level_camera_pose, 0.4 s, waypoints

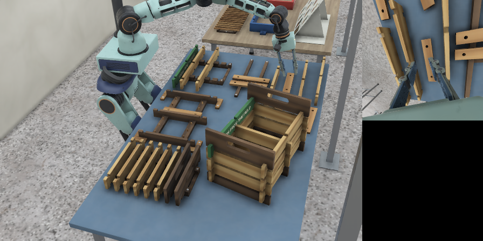R 439 1051 1701, 24 97 -7, -94 25 24, 38. Base. Camera 1944, -4 61 79, 100 7 0
R610763675524597493406525524038 B500500500

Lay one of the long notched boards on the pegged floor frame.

B544537456
